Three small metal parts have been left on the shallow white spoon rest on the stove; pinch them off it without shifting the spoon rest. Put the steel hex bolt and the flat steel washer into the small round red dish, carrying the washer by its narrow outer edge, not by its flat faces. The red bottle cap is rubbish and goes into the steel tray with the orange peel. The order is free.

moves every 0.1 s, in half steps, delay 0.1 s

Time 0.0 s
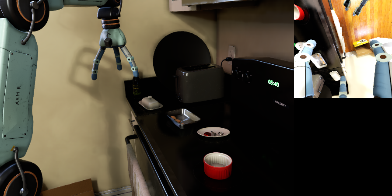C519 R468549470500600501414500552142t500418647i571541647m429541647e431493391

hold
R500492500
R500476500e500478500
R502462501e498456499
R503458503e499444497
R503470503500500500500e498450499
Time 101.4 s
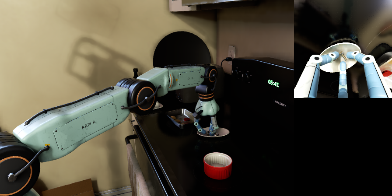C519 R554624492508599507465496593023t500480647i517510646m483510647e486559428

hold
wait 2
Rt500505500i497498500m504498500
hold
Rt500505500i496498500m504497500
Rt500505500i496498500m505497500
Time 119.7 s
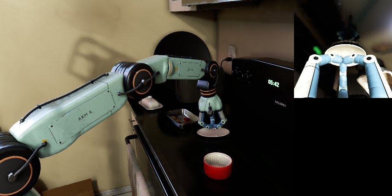C519 R558617487514599507427506568003t500490633i507504632m492505632e485543425

R484470417498506506500
R484478411496506509500
R485488409496506509500
R485494409496508509500
R483496408495508509500
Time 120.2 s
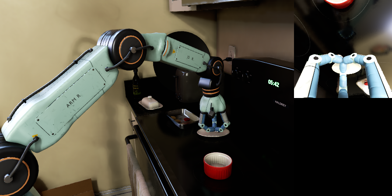C519 R554611464510599506430503571003t500490633i507504632m492505632e481521413

R483498408495508507500
R485498409495508507500i498497498m502496499
R485498413495508509500
R485500420495506509500
R488504429497506507500
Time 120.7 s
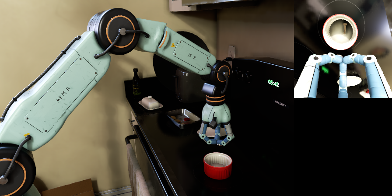C519 R549610440503600502435501576003t500489633i508504632m492505632e478510402

R491510450
R496516471
R499510487
hold
hold
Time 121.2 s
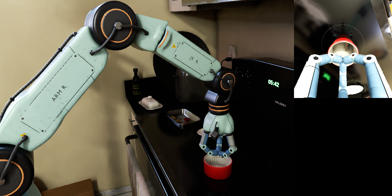C519 R547613428500600501437500578003t500489633i508504632m492505633e478507397

hold
R499512502497500501500
R499522502497502501500
R499524502
R498520499
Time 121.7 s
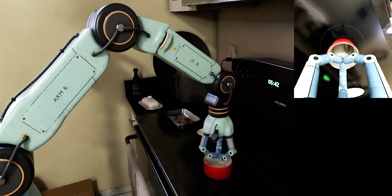C519 R547616428500600499438500578003t500489633i508504632m492505633e479508398

R498514499
R500508500
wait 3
Rt500503498i499499499m501498499
Rt500500499i499500500m501500500
Rt500498500i502501500m498501500
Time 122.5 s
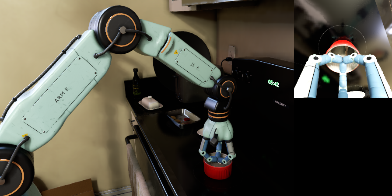C519 R547618428500600499438500578003t500489633i508504632m492505633e480509398

Rt500496500i504502500m496502500
hold
Ri503502500
hold
Rt500500499
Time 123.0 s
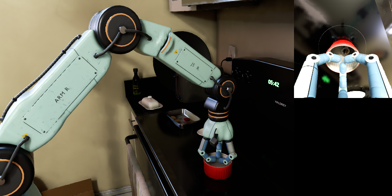C519 R547618428500600499438500578012t500485633i512506632m488507633e480509398

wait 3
R500488500
R500472500501498498500t500494500i506504501m494503500
R499454497t500483501i516510501m484509500
R493440495t500480505i520512507m480512507
R484430492t500484506
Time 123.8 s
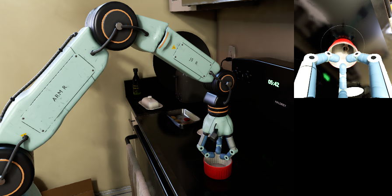C519 R547611427501600500437501578032t500475633i521512633m480511633e476505397

R473428486i509505505
R465432480
R461444479
R467458481t500499500
R473474486t500500499
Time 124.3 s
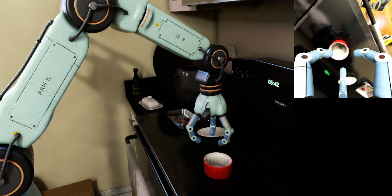C519 R538594423501600500437501578059t500463639i533519639m468519640e465494391

R484486492
Rt500499501
hold
hold
hold
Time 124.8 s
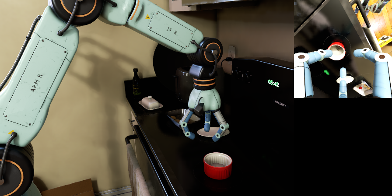C519 R536591421501600500437501578060t500462639i533519639m468519640e463492390

hold
hold
hold
hold
hold
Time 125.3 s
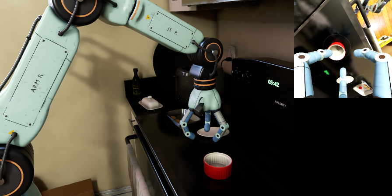C519 R536591421501600500437501578060t500462640i533519639m468519640e463492390

hold
hold
hold
hold
hold
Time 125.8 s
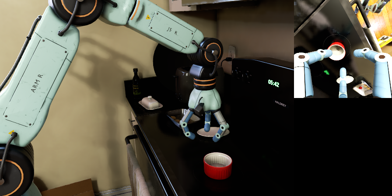C519 R536591421501600500437501578060t500462640i533519639m468519640e463492390

done
